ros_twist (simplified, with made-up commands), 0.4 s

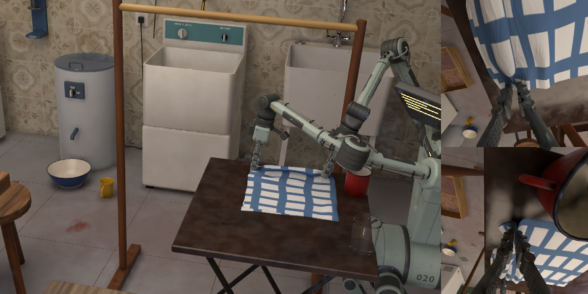R 464 116 810, 29 0 -96, 0 100 0, 4. L 711 111 801, 12 -1 -99, 0 100 -1, 11. Camera 584 1843 1664, 13 -90 -42, -98 -17 6

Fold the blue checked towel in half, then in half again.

right_twist: {linear: {x: 0.000, y: 0.000, z: 0.000}, angular: {x: 0.00, y: 0.00, z: 0.00}}
right_gripper: {position: 0.005}
left_twist: {linear: {x: -0.004, y: -0.013, z: 0.043}, angular: {x: 0.01, y: 0.01, z: 0.00}}
left_gripper: {position: 0.051}
